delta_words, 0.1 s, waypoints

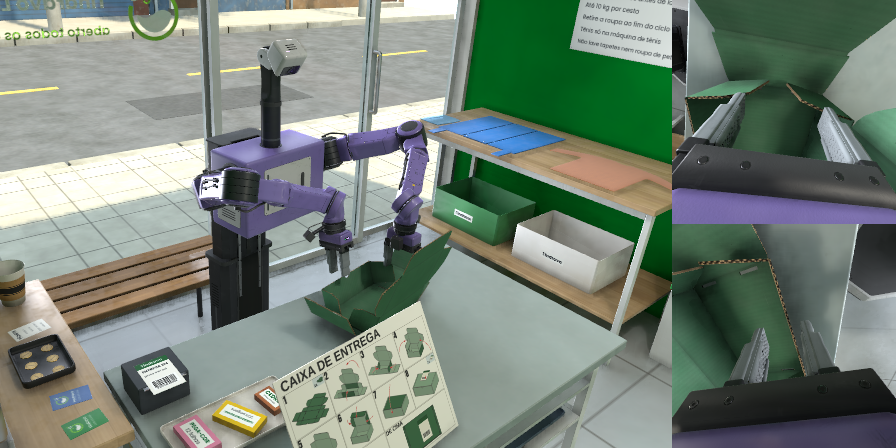R 55 894 1522, 16 98 -14, -68 21 70, 40. L 243 905 1575, 1 100 -1, 76 -1 -65, 87. Base. Camera 1001, 2 44 90, 100 -5 0

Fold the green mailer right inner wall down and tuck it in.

R left 20 up 20 near 20 tipaway 6 cw 31 tipright 1 L right 1 down 6 tipaway 1 tipleft 1 close 1 B500500501
